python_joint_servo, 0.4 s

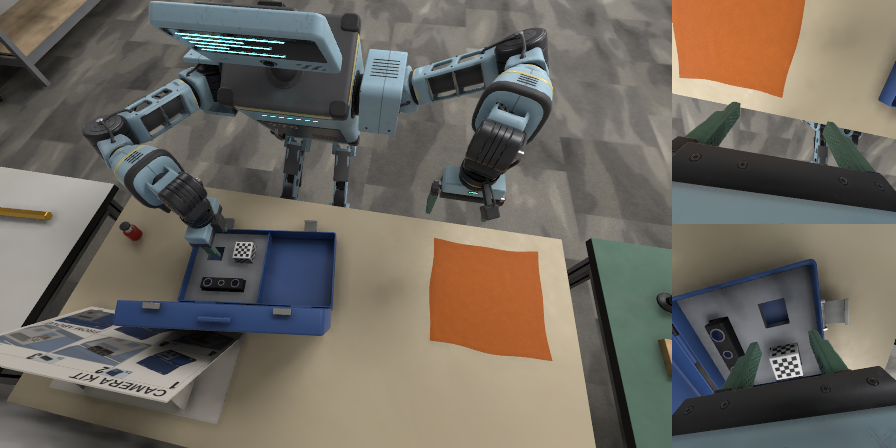R joints 132 28 -87 95 -84 96 -31, 535 -114 83, 1 0 -100, -99 -14 -1, 63. L joints 31 119 16 104 121 -93 20, 420 457 207, 0 0 -100, 0 -100 0, 110. Torso joints 281. Base. Camera 838 285 823, -48 -12 -87, -19 98 -3
right.servo_j([2.303, 0.497, -1.516, 1.664, -1.458, 1.669, -0.533])
right.gripper.move(0.063)
left.servo_j([0.546, 2.079, 0.278, 1.821, 2.114, -1.623, 0.355])
left.gripper.move(0.110)
torso.move(0.281)
base.move(0.000, 0.000, 0.000)

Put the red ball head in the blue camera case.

right.servo_j([2.296, 0.741, -1.525, 1.756, -1.465, 1.676, -0.686])
left.servo_j([0.541, 2.078, 0.276, 1.825, 2.111, -1.618, 0.356])
torso.move(0.284)
